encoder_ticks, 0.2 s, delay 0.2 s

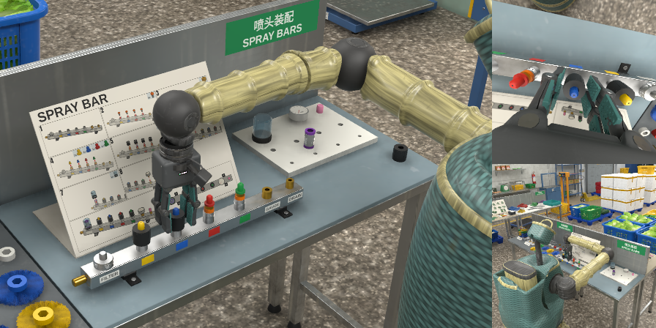R joints 96 10 94 99 -84 -94 -75, 631 206 88, 1 0 -100, 26 96 1, 41. Torso joints 502. Base. Camera -344 1092 1050, 56 -63 -54, -72 -69 4
3135,2158,3116,3169,1087,981,1191,41,502,0,0,2048

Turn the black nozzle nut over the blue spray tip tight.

3120,2157,3133,3169,1077,964,641,41,503,0,0,2048
